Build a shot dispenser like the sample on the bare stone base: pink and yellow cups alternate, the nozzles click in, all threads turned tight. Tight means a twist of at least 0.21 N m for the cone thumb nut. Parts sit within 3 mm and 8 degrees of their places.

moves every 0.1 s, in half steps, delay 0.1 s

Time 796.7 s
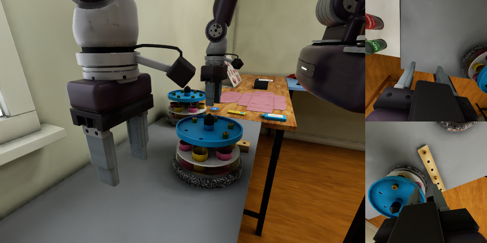C522 R523552415500600499564501577034e548433411 L479541309500600500543500590055e511423309

R454584542
R456586535
R462582529
R473566521
R485548510
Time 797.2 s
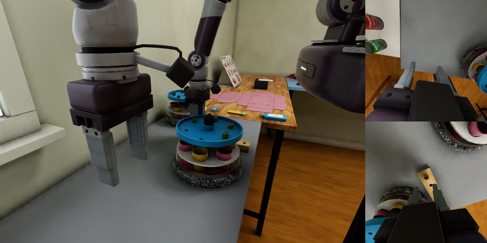C522 R512574425501600500564500577034e539455417 L479542309500600500543500590055e511423309

R495528503
hold
hold
hold
hold
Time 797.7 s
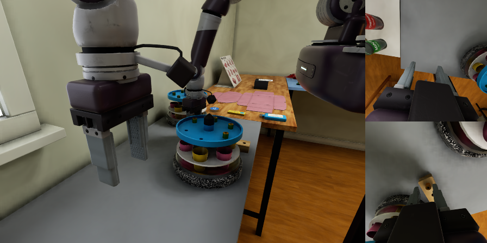C522 R510579426500600500564500577034e538458417 L479542309500600500543500590055e511423309

R503508505
R506518508500500500493
R507522507
R505520504
R503510500
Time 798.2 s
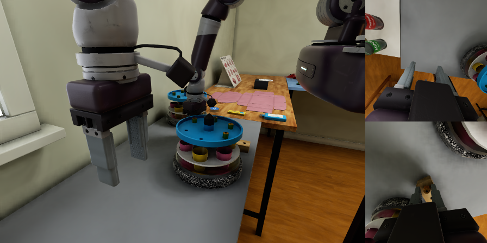C522 R511584427500600500564500577027e537462419 L479542309500600500543500590055e511423309

R503502500
hold
R503498500500500500473
hold
hold
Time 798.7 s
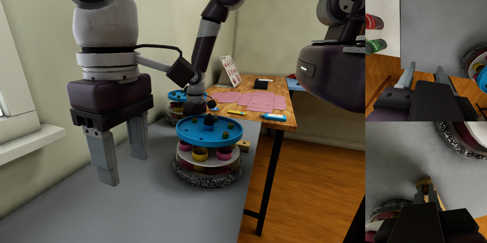C522 R511584427500600500564500577014e537463419 L479542309500600500543500590055e511423309

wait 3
R502474499
R500448497500498500500
R499426481500492500500
R496414463500488500500
R492408454499486498500
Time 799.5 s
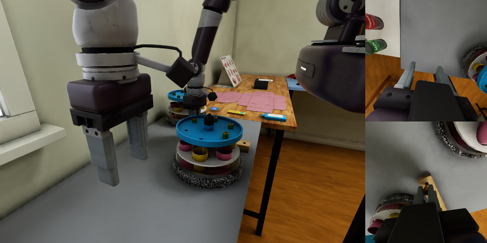C522 R510572424499600500561500579014e540449415 L479542309500600500543500590055e511423309

R492406450499484498500
R491408448499482498500
R491412445499480498500
R489422435499478498500
R487436421500474500500
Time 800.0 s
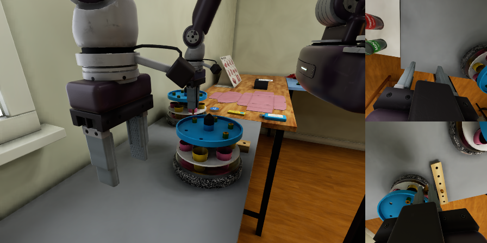C522 R508548410500600501547500588014e546431403 L479542309500600500543500590055e511423309

R484466411498472501500
R481496403497472500500
R483522405499472498500
R484536414500474500500
R490538436498482501500
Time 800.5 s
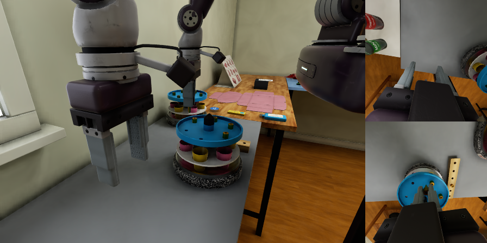C522 R503545386501600501524499597014e544433388 L479542309500600500543500590055e511423309

R495532462497490502500
R500518483498494501500
R501506494
hold
hold
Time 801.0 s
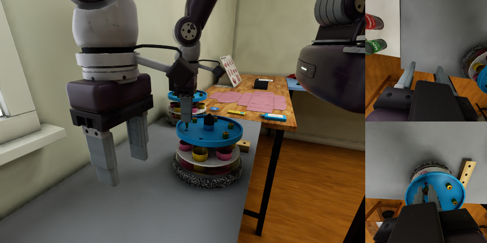C522 R502551378500600500517500599014e542437385 L479542309500600500543500590055e511423309

hold
R501512502
R498524501
R498528501
R501524502
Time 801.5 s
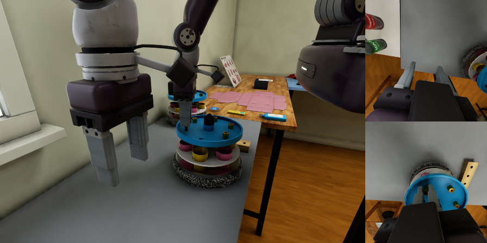C522 R501555378501600500517499599014e540441385 L479542309500600500543500590055e511423309

R502520499
R503518500
R502516499
R502520499
R502520499
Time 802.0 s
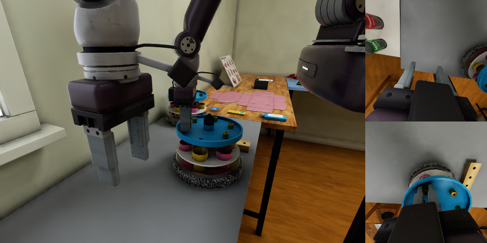C522 R501558378500600500517500599014e539443385 L479541309500600500543500590055e510423309

hold
hold
R502510499
R502504499
R502500499
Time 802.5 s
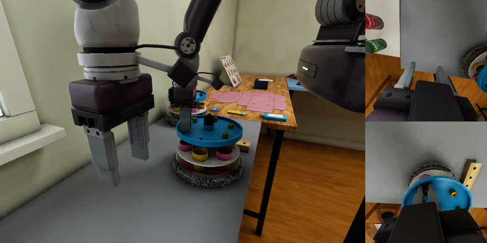C522 R501559378500600500517500599014e539443385 L479542309500600500543500590055e511423309

R502496499
hold
hold
R503498500
hold
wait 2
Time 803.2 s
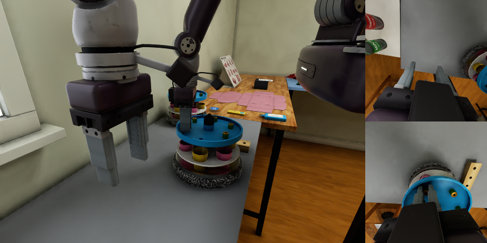C522 R501559378500600500517500599014e540443385 L479542309500600500543500590055e511423309

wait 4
R503498500500500500510
hold
hold
hold
R503494500
R501472502
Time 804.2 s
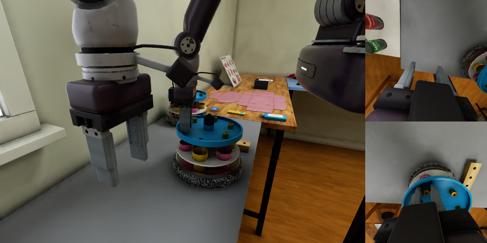C522 R501558378500600500517500599024e540443385 L479542309500600500543500590055e511423309

R500452510
R491452540500504500500
R490464573500506500503
R510478588500510500500
R540488589500514500506
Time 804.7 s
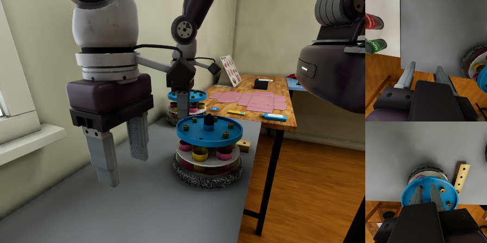C522 R500549389500600500520500598027e543435393 L479542309500600500543500590055e511423309

R560492583500514500500
R573498576500514500500
R579504572502516499500
R582514565502516499504
R579534554502514499500
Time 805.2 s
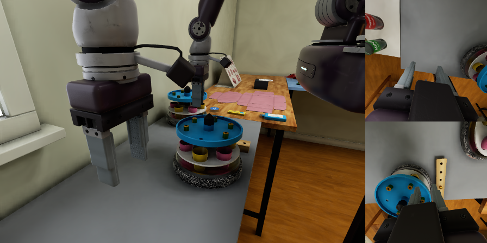C522 R516548410500600500533500594034e550429407 L479542309500600500543500590055e511423309

R576552540500512500500
R569570518500508500500
R556582500502506499500
R548586488
R539580485e490572500 Le498500501
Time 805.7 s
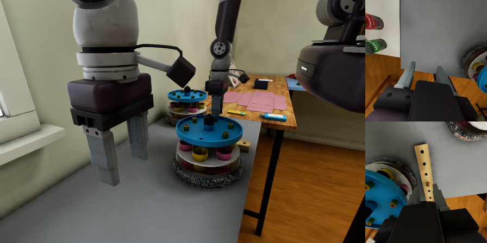C522 R533566417500600500541500591034e546442413 L479541309500600500543500590055e511423309

R526562489e504562495 Le497500502
R515542494e508544497 Le497500502
R508522497e504524499 Le497500502
hold
R500498500500502500500
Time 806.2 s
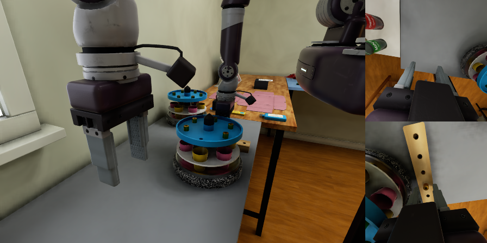C522 R538579415500600500541500591034e547453412 L479541309500600500543500590055e510423309

hold
R503500500
hold
hold
R503500500501500502496e506502498 Le499500498
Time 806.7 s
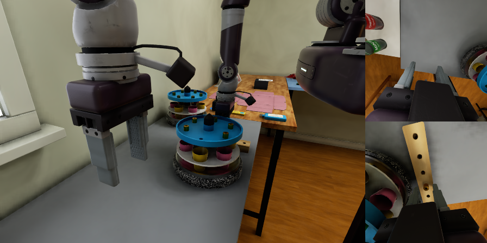C522 R538579415500600500542500591034e547453412 L479542309500600500543500590055e510423309

R502510499e508512497 Le498500501
R502520499500500500497e502522499
R504522499e500524500 Le501502502
R504520499
R503512500
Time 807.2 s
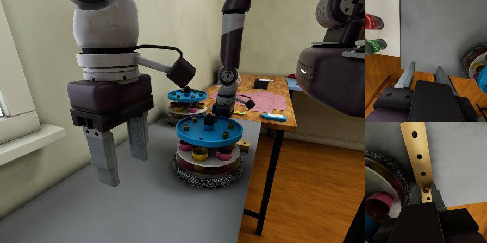C522 R538583414500600500542500591027e548458412 L479541309500600500543500590055e510423309

hold
hold
R503498500500500500473
hold
hold
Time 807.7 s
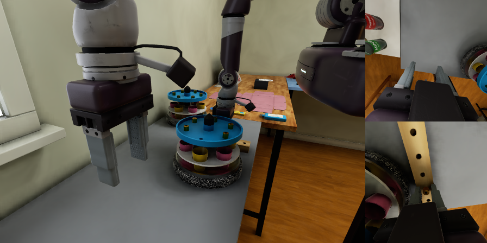C522 R538584414500600500542500591014e548458412 L479542309500600500543500590055e510423309

hold
hold
hold
R502476499
R503448498
R512426489
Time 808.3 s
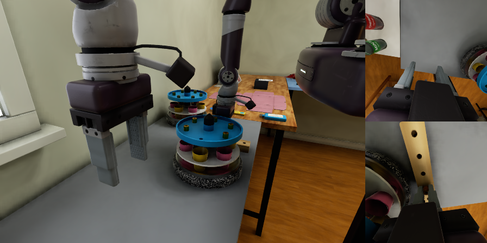C522 R538579414500600500542500591014e549453411 L479542309500600500543500590055e510423309

R520412479e543420478
R522404472e550414470 Le499500498
R523404470
R519408460
R509412450
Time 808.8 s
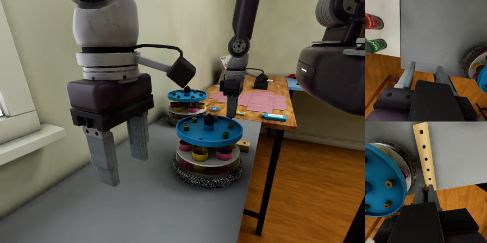C522 R543554407499600500542500591014e562430403 L479542309500600500543500590055e510423309

R494426436
R482444422
R471464413
R459480409
R453492408
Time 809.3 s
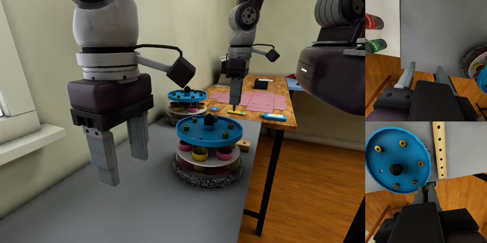C522 R537541386500600501542499591014e567422390 L479542309500600500543500590055e510423309

R450500411498500501500
R443506415
R437512424
R429522450
R427532475
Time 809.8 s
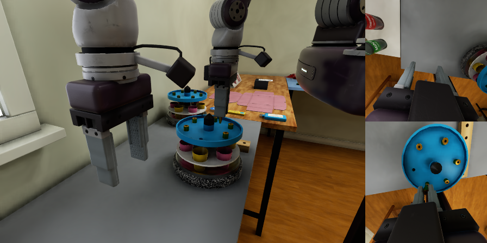C522 R521544365501600501542499591014e558429378 L479542309500600500543500590055e510423309

R444536493
R466534500
R487520502
R498506501
hold
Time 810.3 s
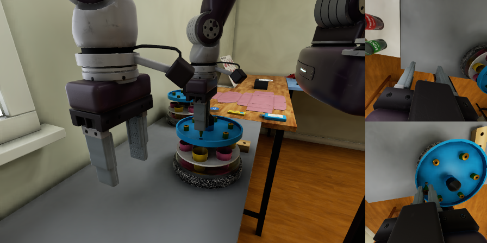C522 R512551364500600500542500591014e551437377 L479542309500600500543500590055e510423309

hold
hold
R502512503
R502524503
R504526502
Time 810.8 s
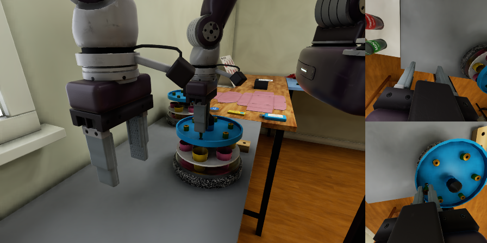C522 R512554364500600500542500591014e550439377 L479542309500600500543500590055e510423309

R504524502
R503520500
R503518500
R503516500
R503518500
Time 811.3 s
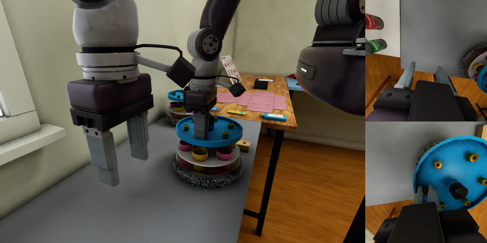C522 R512558364500600500542500591014e548443376 L479541309500600500543500590055e510423309

R503520500
hold
R503518500
hold
R503516500
R503510500
R503504500
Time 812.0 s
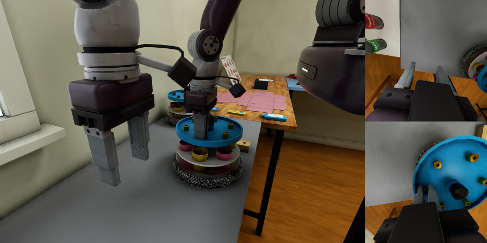C522 R512558364500600500542500591014e548443376 L479542309500600500543500590055e510423309

R503500500
R503498500
R503496500
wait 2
R503496500500500500510
hold
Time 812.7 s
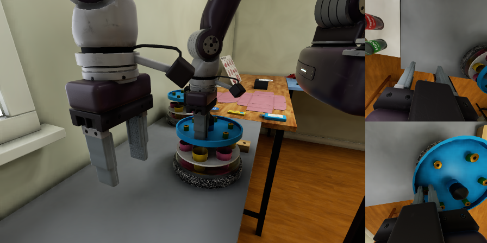C522 R512558364500600500542500591014e548443376 L479542309500600500543500590055e510423309

hold
hold
R503486500
R503464500
R508442509500500500503
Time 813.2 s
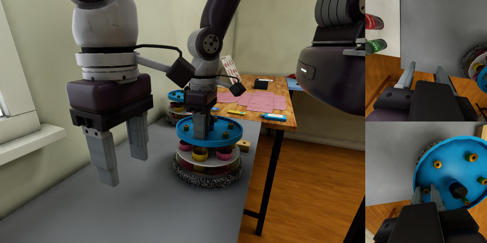C522 R512556364500600500542500591024e549440377 L479542309500600500543500590055e510423309

R520426525
R535432546500500500507
R551454569
R560472583500500497507
R562480586
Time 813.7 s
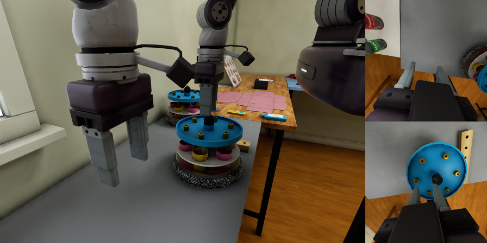C522 R520541376499600500542501591041e560425386 L479542309500600500543500590055e510423309

R564482585502500499507
R564480585
R565480586502500499507
R565480586
R564482585502500499507
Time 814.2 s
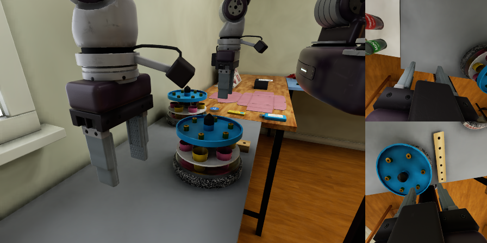C522 R536536399499600499542501591055e572417399 L479542309500600500543500590055e510423309

R563482583
R555482572502500499503
R543486558e520484525 Le502500499
R529492538e507490517
Re500498507
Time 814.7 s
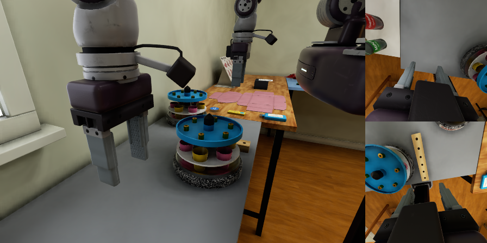C522 R549532418499600499542501591065e580413407 L479541309500600500543500590055e510423309

R505498504
hold
hold
hold
hold
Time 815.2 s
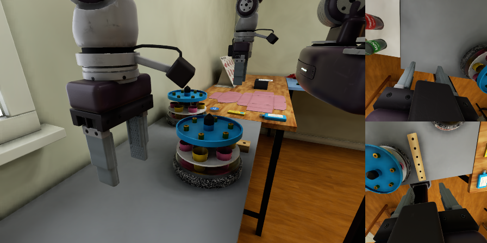C522 R549531419500600500542500591065e580412407 L479542309500600500543500590055e510423309

hold
hold
hold
hold
hold
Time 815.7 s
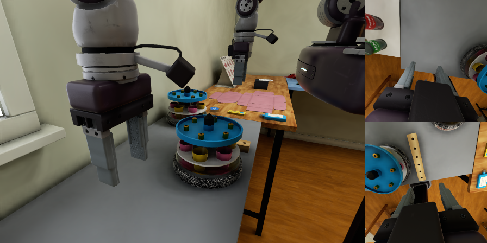C522 R549531419500600500542500591065e580412407 L479542309500600500543500590055e510423309

hold
hold
hold
hold
hold
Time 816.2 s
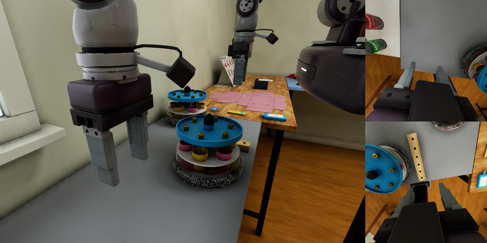C522 R549531419500600500542500591065e580412407 L479542309500600500543500590055e510423309

done
